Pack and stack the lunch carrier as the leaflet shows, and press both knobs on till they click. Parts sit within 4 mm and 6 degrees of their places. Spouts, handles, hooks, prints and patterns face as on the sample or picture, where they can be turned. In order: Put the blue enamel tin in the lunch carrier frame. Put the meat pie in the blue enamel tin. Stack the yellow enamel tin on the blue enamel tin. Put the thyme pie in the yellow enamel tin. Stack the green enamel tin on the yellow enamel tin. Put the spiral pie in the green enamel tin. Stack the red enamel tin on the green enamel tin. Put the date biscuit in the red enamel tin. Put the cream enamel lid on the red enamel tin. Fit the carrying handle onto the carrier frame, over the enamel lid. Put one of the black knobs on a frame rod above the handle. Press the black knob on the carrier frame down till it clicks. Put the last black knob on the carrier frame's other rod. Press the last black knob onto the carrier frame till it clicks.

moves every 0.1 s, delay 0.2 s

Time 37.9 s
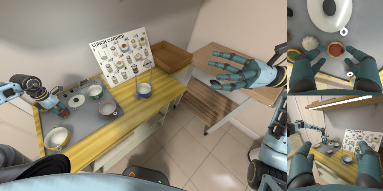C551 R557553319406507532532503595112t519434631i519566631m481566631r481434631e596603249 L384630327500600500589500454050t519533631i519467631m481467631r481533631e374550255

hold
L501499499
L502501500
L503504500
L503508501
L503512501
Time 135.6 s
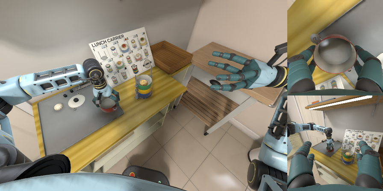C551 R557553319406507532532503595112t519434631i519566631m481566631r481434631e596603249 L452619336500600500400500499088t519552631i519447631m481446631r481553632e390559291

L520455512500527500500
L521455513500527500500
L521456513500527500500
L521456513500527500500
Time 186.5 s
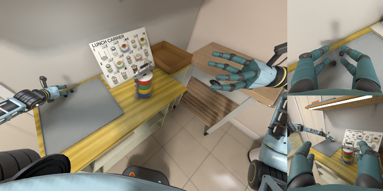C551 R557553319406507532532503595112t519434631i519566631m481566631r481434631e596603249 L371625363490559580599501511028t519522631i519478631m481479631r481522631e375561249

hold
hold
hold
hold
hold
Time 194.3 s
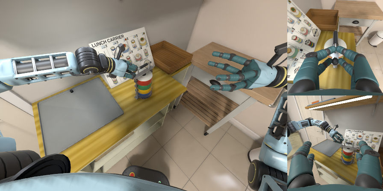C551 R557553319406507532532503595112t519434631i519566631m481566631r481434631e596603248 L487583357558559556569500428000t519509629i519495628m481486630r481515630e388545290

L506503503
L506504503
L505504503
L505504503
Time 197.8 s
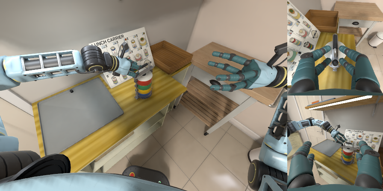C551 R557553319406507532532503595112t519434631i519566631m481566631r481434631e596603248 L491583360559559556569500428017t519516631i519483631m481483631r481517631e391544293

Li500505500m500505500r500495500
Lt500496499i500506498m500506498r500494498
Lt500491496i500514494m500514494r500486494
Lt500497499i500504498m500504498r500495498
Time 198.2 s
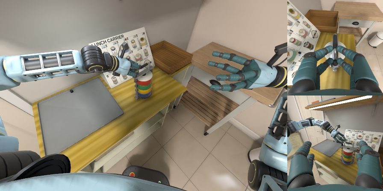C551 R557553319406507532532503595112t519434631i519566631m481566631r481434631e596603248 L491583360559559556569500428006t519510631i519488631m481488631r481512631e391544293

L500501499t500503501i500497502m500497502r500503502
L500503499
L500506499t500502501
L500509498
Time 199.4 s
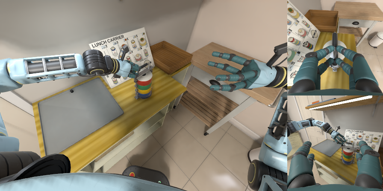C551 R557553319406507532532503595112t519434631i519566631m481566631r481434631e595603249 L491586361559558556569500428003t519510631i519490631m481489631r481509630e391546294

hold
L499507500r500502501
L499502500m500503500
L498493500r500503502
L496484500499499500500t500506500i500493500m500496500r500509501e499490497
L489480502500495500500t500512500i500488500m500488500r500517501e496492494
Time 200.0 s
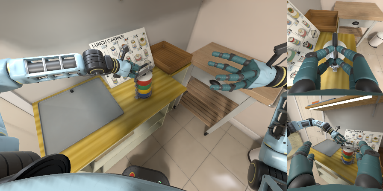C551 R557553319406507532532503595112t519434631i519566631m481566631r481434631e595603249 L491585361559558556569500428003t519510631i519490631m481490631r481509631e391546294

L480481504500490500500i500489500r500514500e493495491
L468492506500484500500r500506499e489501487
L459504510500479500500r500500499
L452513513500476500500
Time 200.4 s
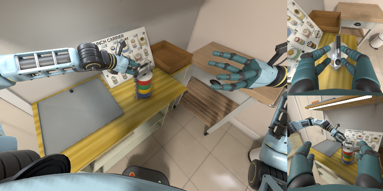C550 R556551318406507533533503594112t519434631i519566631m481566631r481434631e595601248 L487579361556559559572500431024t519521631i519480631m481480631r481524632e389542292

L449518514500474500500
L448520514500473500500r500499500
L448520514501473500500
L448520514501473500500
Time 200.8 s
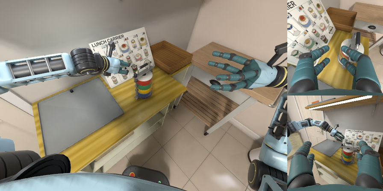C551 R557553319406507532532503595112t519434631i519566631m481566631r481434631e596603249 L473584366540559570587499451027t519522631i519478631m481478631r481523631e386546287

L448520514500473500500
L448520515500473501500
L448520515500473501500
L448520513500473501500
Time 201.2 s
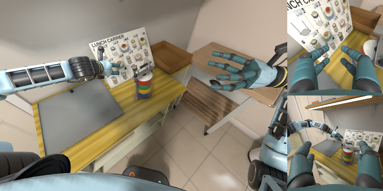C551 R557553319406507532532503595112t519434631i519566631m481566631r481434631e596603249 L457590371519559579597499477028t519522631i519478631m481478631r481522631e384549284

Re500500501 L448520511500473500500e502501503
L448520509500473500500
L448520507500473500500
L448520504500473501500
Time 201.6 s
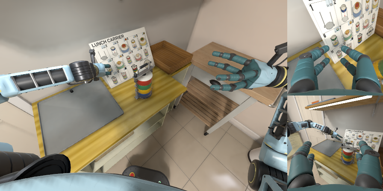C551 R557553319406507532532503595112t519434631i519566631m481566631r481434631e596603249 L441597375497559581600499504028t519522631i519478631m481478631r481522631e384550283

L448521502500473501500
L448521499500473501500
L448521497500473500500
L447521495500473500500
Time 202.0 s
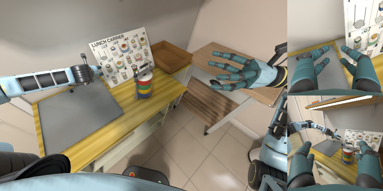C551 R557553319406507532532503595112t519434631i519566631m481566631r481434631e596603249 L424603377475559577595499532028t519522631i519478631m481478631r481522631e384551284

L447521494500473500500
L447521493500473501500
L447521493500473501500
L447521493500473501500
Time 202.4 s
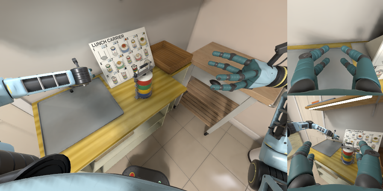C551 R557553319406507532532503595112t519434631i519566631m481566631r481434631e596603249 L408609376455559567582499557028t519522631i519478631m481478631r481522631e384553285

L447521493500473500500
L449522493500474500500e509504513
L452524493500474500500e512503516
L459524495500478500500e513505517
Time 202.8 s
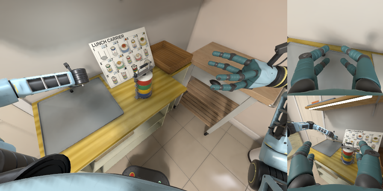C551 R557553319406507532532503595112t519434631i519566631m481566631r481434631e596603249 L391616374438559551563499577028t519522631i519478631m481478631r481522631e386554286

L467524495500482500500
L476520496500488500500
L484515497
L490509497
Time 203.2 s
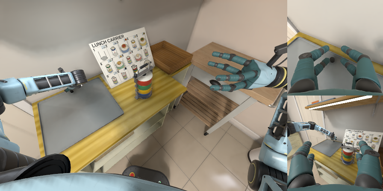C551 R557553319406507532532503595112t519434631i519566631m481566631r481434631e596603248 L378624373428559536544500590028t519522631i519478631m481478631r481522631e389556290

hold
hold
hold
L501499499
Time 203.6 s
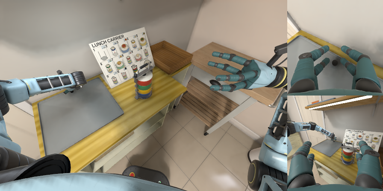C551 R557553319406507532532503595112t519434631i519566631m481566631r481434631e596603248 L375627372426559533540500592028t519522631i519478631m481478631r481522631e390558292

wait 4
L501498499
hold
hold
L501499499
hold
hold
L501503499
L500506499500499501500
L500512499
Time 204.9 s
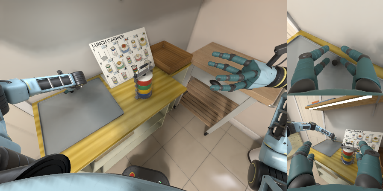C551 R557553319406507532532503595112t519434631i519566631m481566631r481434631e596603248 L375627372426559533540500591028t519522631i519478631m481478631r481522631e390558292

L500515499
L500515499
L500511498
L501507498
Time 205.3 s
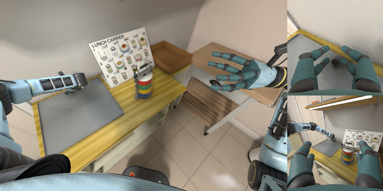C551 R557553319406507532532503595112t519434631i519566631m481566631r481434631e596603248 L375630372426559532540500592028t519522631i519478631m481478631r481522631e391559293

hold
hold
L500499499t500495500i500505500m500506500r500495500
L500499499
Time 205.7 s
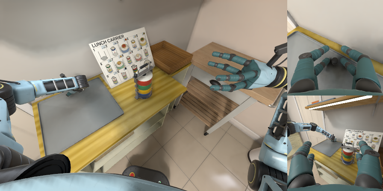C551 R557553319406507532532503595112t519434631i519566631m481566631r481434631e596603248 L375633372426559532540500592028t519522631i519478631m481478631r481522631e392560294

Lt500495500i500505500m500506500r500495500
Lt500495500i500505500m500506500r500495500
Lt500496500i500505500r500495500
Lt500499499i500503499m500503499r500497499
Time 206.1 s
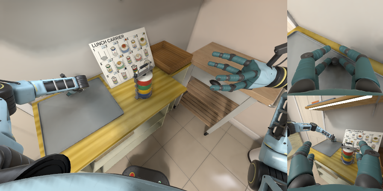C551 R557553319406507532532503595112t519434631i519566631m481566631r481434631e596603248 L375634372426559532540500592020t519517631i519482631m481482631r481518631e392560294

Lt500497498i500506497m500508496r500493497
Lt500495498i500509496m500512495r500489496
Lt500495498
Lr500489496
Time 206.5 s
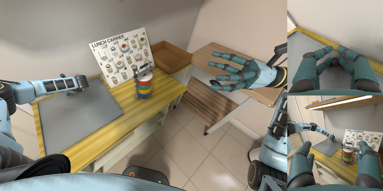C551 R557553319406507532532503595112t519434631i519566631m481566631r481434631e596603248 L375634372426559532540500592010t519513630i519488630m481485631r481516631e392560294

Li500502499
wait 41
L501495499
L502490499500501500500
L510479499500504500500
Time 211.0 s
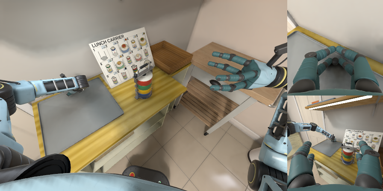C551 R557553319406507532532503595112t519434631i519566631m481566631r481434631e596603248 L375634372426559532540500592000t519509628i519494627m481486631r481516631e392560294

L520470500500509500500
L536464501500515500500
L548462502500520500500
L557462503500524501500
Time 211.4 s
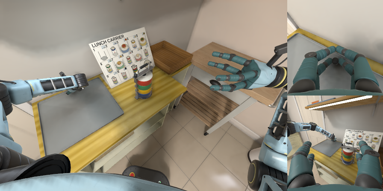C552 R557553319406507532532503595112t519434631i519566631m481566631r481434631e596603248 L378629372427559534543500590000t519509628i519494627m481486631r481516631e391558292

L562462503500526501500
L563462503500526500500
L563462503500527500500
L563462504500527500500
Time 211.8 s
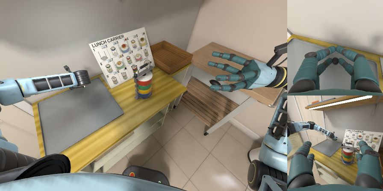C551 R557553319406507532532503595112t519434631i519566631m481566631r481434631e596603248 L393618374436559550562500579000t519509628i519494627m481486631r481516631e387555289

Re500501501 L564462504500527500500e500489501
L564462504500527500500e502488503
L564463504500527500500
L563463504500528500500
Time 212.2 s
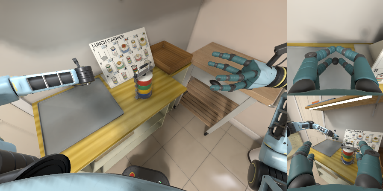C551 R557553319406507532532503595112t519434631i519566631m481566631r481434631e596603248 L412607375452559565581501559000t519509628i519494627m481486631r481516631e386553287

L563463504500528500500
L563462504501528500500
L563462504500527499500
L563462504501527499500
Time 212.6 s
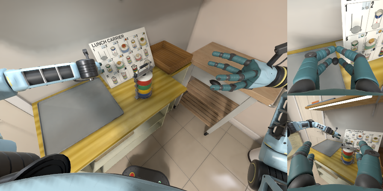C551 R557553319406507532532503595112t519434631i519566631m481566631r481434631e596603249 L432596377472559576594501534000t519509628i519494627m481486631r481516631e387549289

L562463504500527500500e512485513
L563464505500528500500
L563465505500528500500
L564468505500527499500
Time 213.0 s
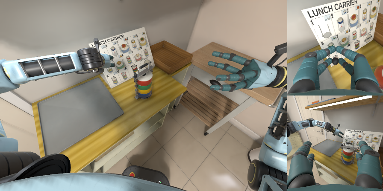C551 R557553319406507532532503595112t519434631i519566631m481566631r481434631e596603248 L451585378495559581600501506000t519509628i519494627m481486631r481516631e390546292

L565472505500527499500
L566477505500527499500
L567481506501527499500e528488521
L567486506501528499500
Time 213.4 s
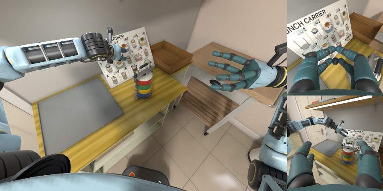C551 R557553319406507532532503595112t519434631i519566631m481566631r481434631e596603249 L471575380517559579598501478000t519509628i519494627m481486631r481516631e396542297

L566491506501527499500
L563499505500527499500
L557507505500526499500
L549515504500523499500
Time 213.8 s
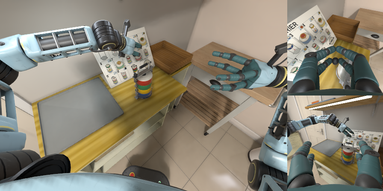C551 R557553319406507532532503595112t519434631i519566631m481566631r481434631e596603248 L492570382539559571587501452000t519509628i519494627m481486631r481516631e404538304

L541522504501518499500
L532527503
L524529502500506500500
L515526500
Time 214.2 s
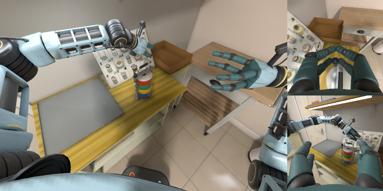C551 R557553319406507532532503595112t519434631i519566631m481566631r481434631e595603248 L508573383555559559573500431000t519509628i519494627m481486631r481516631e413540309

L509521499500501500500
hold
hold
L500502499
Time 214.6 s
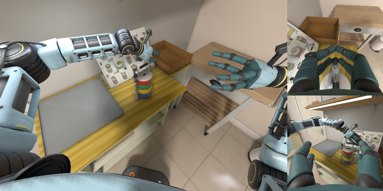C552 R557553318406507532532503595112t519434631i519566631m481566631r481434631e595603248 L515581383558559556569500428000t519509628i519494627m481486631r481516631e418543312

hold
hold
hold
hold
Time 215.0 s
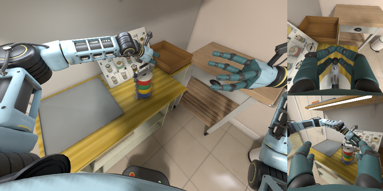C551 R557553318406507532532503595112t519434631i519566631m481566631r481434631e596603248 L515583384558559556569500428000t519509628i519494627m481486631r481516631e418544312

hold
L498499498
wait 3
L499500499
hold
hold
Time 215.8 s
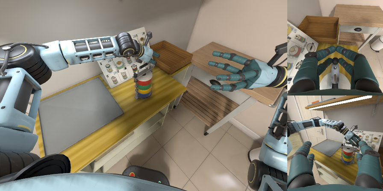C551 R557553318406507532532503595112t519434631i519566631m481566631r481434631e595603248 L515583383558559556569500428000t519509628i519494627m481486631r481516631e418544312

L498500498
L497501497
L496502495
L495503494
L494504494
L494504494500501499500
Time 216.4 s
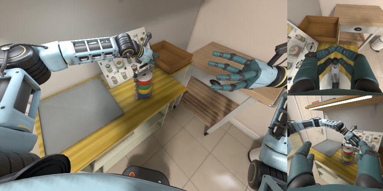C551 R557553318406507532532503595112t519434631i519566631m481566631r481434631e595603248 L514583383558559556569500428000t519509628i519494627m481486631r481516631e417544312

L496505495
L497506496
L498507497500500500500
L499507498
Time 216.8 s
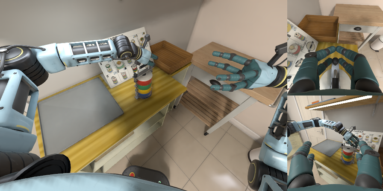C551 R557553318406507532532503595112t519434631i519566631m481566631r481434631e595603248 L513585382559559556569500427000t519509628i519494627m481486631r481516631e415545311

L499507498
L499507498
hold
hold
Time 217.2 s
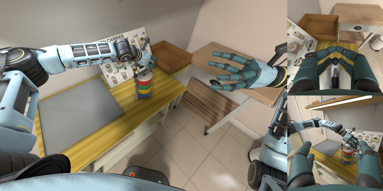C551 R557553318406507532532503595112t519434631i519566631m481566631r481434631e595603248 L513587381559559556569500427000t519509628i519494627m481486631r481516631e415546311

hold
hold
hold
Lt500502501i500499501m500508497r500492497
Lt500506502i500493503m500502499r500498499
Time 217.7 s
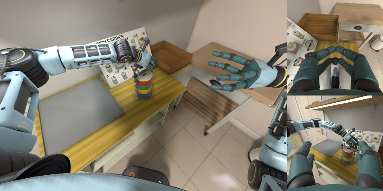C551 R557553319406507532532503595112t519434631i519566631m481566631r481434631e595603249 L512588381559559556569500427000t519509628i519494627m481486631r481516631e415547311

Lt500510502i500487503m500496500r500503500
Lt500509502i500487503m500495500r500504500
Lm500494500r500504500
Lm500497500r500502500
L500498499
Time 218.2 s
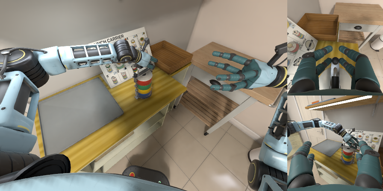C551 R557553319406507532532503595112t519434631i519566631m481566631r481434631e595603249 L512588381559559556569500427018t519518631i519484630m481483631r481518631e415547311

L500495499
L500491499e502492500
L499488499e501493500
L499487498e501493500
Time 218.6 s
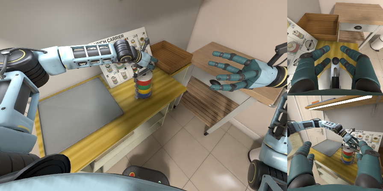C551 R557553318406507532532503595112t519434631i519566631m481566631r481434631e596603248 L513588381559559556569500427024t519520631i519480631m481480631r481520631e415547311

L499488498e501495500
L499491498
L500495499
hold
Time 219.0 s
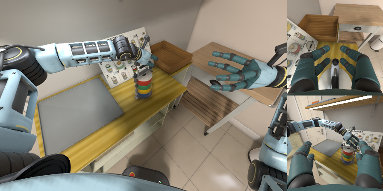C551 R557553318406507532532503595112t519434631i519566631m481566631r481434631e595603248 L512585381559559556569500427024t519520631i519480631m481480631r481520631e415544310

Lt500497500i500503500m500502500r500498500
Lt500495500i500506500m500505500r500495500
L499499499t500495500
Lt500495500i500506500m500505500r500495500
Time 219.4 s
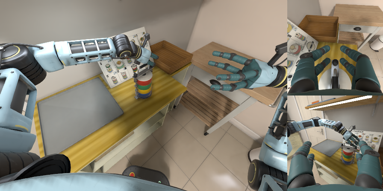C550 R556551318406507533533503594112t519434631i519566631m481566631r481434631e594601248 L512582381559559555568500427023t519519631i519480631m481480631r481520631e414542311

Lt500495500i500506500m500505500r500495500
Lt500496500m500505500r500495500
Lt500499500i500502500m500501500r500499500
Lt500494497i500509496m500508497r500492497
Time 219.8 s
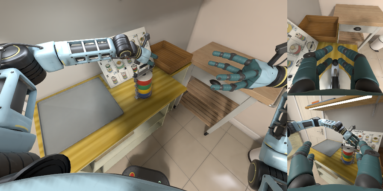C550 R556551318406507533533503594112t519434631i519566631m481566631r481434631e594601248 L512582381559559555568500427009t519513631i519487631m481486631r481514631e414542311

Lt500498499i500503499m500502499r500498499
L500501498t500495498i500508497m500507497r500493497
L500502498t500493497i500511495m500511495r500489495
L500505499t500492497i500512494m500511495r500489495
